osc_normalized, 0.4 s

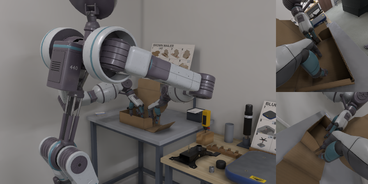R 670 133 40, 14 0 -99, -7 100 -1, 0, tips 22 50 153, 31 66 154, 6 68 155. L 649 295 35, -1 -1 -100, -17 99 -1, 39, tips 22 -17 153, 21 -98 155, 8 -54 93. Base. Camera -732 -1121 637, 69 70 -21, 71 -70 0

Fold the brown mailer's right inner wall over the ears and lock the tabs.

[0.012, 0.002, -0.003, 0.000, 0.000, 0.000, 1.00, 0.000, 0.000, 0.000, -0.003, 0.017, 0.010, 0.000, 0.000, 0.000, -0.002, 0.002, -0.131, 0.000, 0.000, 0.000, 0.35, 0.000, 0.000, 0.000, 0.000, 0.000, 0.000, 0.000, 0.000, 0.000, 0.000, 0.000, 0.000]
